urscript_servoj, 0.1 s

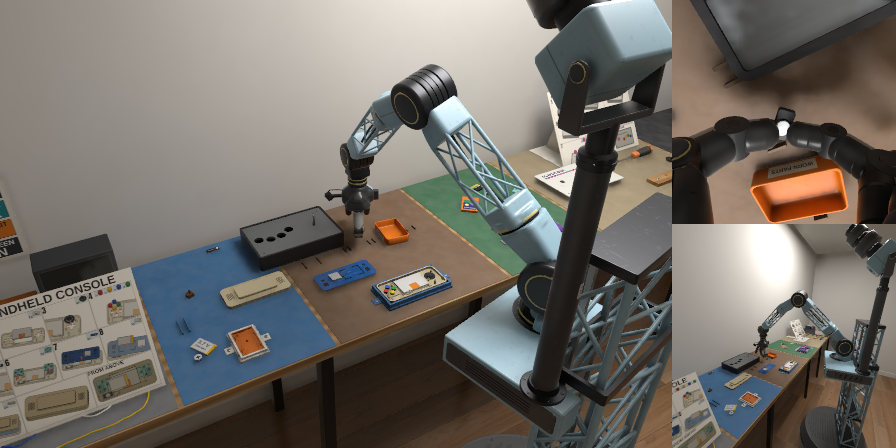R joints -13 43 -22 97 20 44 23, 761 -37 39, 0 -1 -100, 76 -65 1, 5, tips 0 -16 158, 30 111 167, 0 12 160, -30 112 167. Torso joints 487. Base. Camera -438 1036 1115, 65 -53 -55, -65 -76 -3
servoj([-0.2250, 0.7439, -0.3810, 1.6888, 0.3467, 0.7737, 0.3958])
rq_move(246)
set_thumb([0.000, -0.016, 0.158])
set_index([0.030, 0.111, 0.167])
set_middle([0.000, 0.012, 0.160])
set_ring([-0.030, 0.112, 0.167])
set_torso([0.487])
set_base([0.000, 0.000, 0.0000])

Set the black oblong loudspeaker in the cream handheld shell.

servoj([-0.2321, 0.6986, -0.3774, 1.7407, 0.3443, 0.7357, 0.3775])
rq_move(255)
set_thumb([0.000, -0.014, 0.157])
set_index([0.030, 0.112, 0.167])
set_middle([0.000, 0.010, 0.158])
set_ring([-0.030, 0.111, 0.167])
set_base([0.000, 0.000, 0.0002])
